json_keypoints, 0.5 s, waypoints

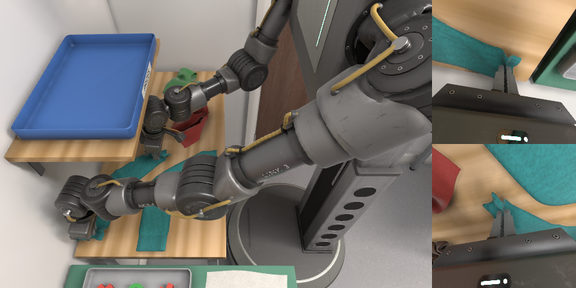R 525 -39 780, 14 0 -99, 0 100 0, 3. L 672 221 780, 21 0 -98, 0 100 0, 3. Base. Camera 293 516 1557, 3 -61 -79, -100 -2 -2
{"right": {"points": [509.0, -38.9, 898.6, 525.3, -50.2, 779.6, 525.3, -26.8, 779.7]}, "left": {"points": [646.8, 221.2, 897.5, 671.5, 232.8, 780.0, 671.5, 209.7, 780.0]}, "base": [0.0, 0.0, 0.000]}

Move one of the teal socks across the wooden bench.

{"right": {"points": [466.6, -22.3, 942.2, 482.7, -32.6, 823.3, 482.7, -11.7, 823.3]}, "left": {"points": [603.9, 214.4, 940.5, 628.7, 225.0, 823.1, 628.7, 203.8, 823.1]}, "base": [0.1, 0.0, 0.000]}
